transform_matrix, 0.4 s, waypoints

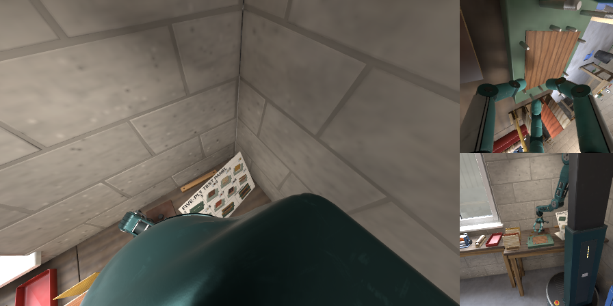R 351 223 94, -49 36 -79, -65 46 61, 40, tips 0 -29 152, 24 14 153, -25 14 152. Base. Camera 83 -47 968, 41 -37 -83, -66 -75 0
matrix: -0.580 -0.648 -0.493 0.351 -0.815 0.459 0.355 0.223 -0.004 0.608 -0.794 0.094; gripper: 0.040; thumb: 0.000 -0.029 0.152; index: 0.024 0.014 0.153; middle: -0.025 0.014 0.152
base: 0.000 0.000 0.000

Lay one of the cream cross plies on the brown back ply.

matrix: -0.580 -0.633 -0.513 0.352 -0.815 0.451 0.364 0.223 0.001 0.629 -0.777 0.099
